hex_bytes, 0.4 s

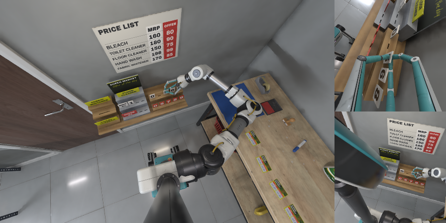R -11 840 508, -68 74 2, -17 -18 97, 0, tips 0 -7 198, 4 3 198, -3 3 199. Base. Camera 955, 0 93 37, 100 0 0

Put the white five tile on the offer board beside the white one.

9A485A68D8217EB7EFB6D800800800800800800800800800800800800
